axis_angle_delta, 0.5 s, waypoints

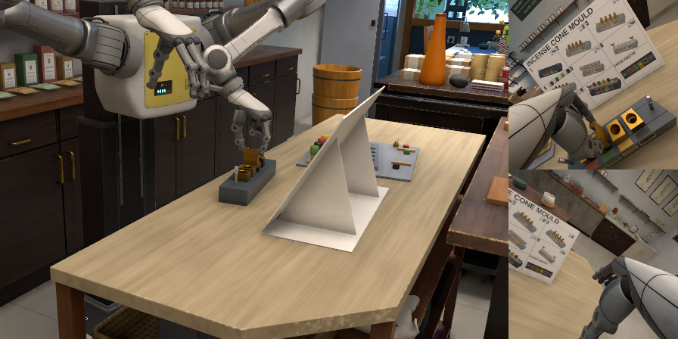R 561 -451 1143, 0 0 -100, 100 0 0, 104, tips 9 -10 133, 25 112 135, 6 113 135, -11 113 131. L 498 -111 939, 0 1 -100, -95 -32 0, 18, tips 15 -27 134, 17 -73 135, 7 -49 68, -11 -47 60. Base. Camera 1300 -1254 1337, -54 78 -31, 81 58 4

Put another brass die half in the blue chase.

right position: 0.0 0.1 0.0; rotation: -0.31 -0.34 -0.89 0.2; thumb: 0.0 0.0 0.0; index: 0.0 0.0 0.0; middle: 0.0 0.0 0.0; ring: 0.0 0.0 0.0
left position: 0.0 0.1 -0.2; rotation: -0.98 0.10 0.16 0.4; gripper: 0.3; thumb: 0.1 -1.9 -0.5; index: 0.2 1.8 -0.5; middle: 0.0 0.0 0.0; ring: 0.0 0.1 0.0
base: 0.0 0.0 0.0
